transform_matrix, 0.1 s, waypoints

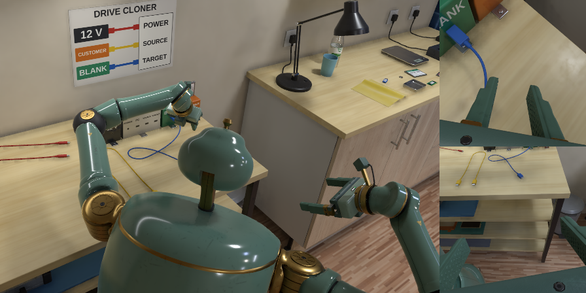R 360 -242 223, 41 77 -50, 91 -41 11, 110. L 723 238 76, 55 -1 -84, -7 -100 -3, 36. Base. Camera -563 -185 938, 80 19 -57, 30 -95 12
right matrix: 0.117 0.905 0.408 0.360 0.497 -0.409 0.765 -0.242 0.860 0.114 -0.498 0.223; gripper: 0.110
left matrix: 0.836 -0.066 0.545 0.723 -0.070 -0.997 -0.013 0.238 0.545 -0.027 -0.838 0.076; gripper: 0.036
base: 0.000 0.000 0.000

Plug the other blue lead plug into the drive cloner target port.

right matrix: 0.115 0.906 0.407 0.360 0.498 -0.407 0.766 -0.243 0.860 0.115 -0.498 0.223
left matrix: 0.816 -0.235 0.528 0.712 -0.209 -0.972 -0.110 0.226 0.539 -0.020 -0.842 0.075
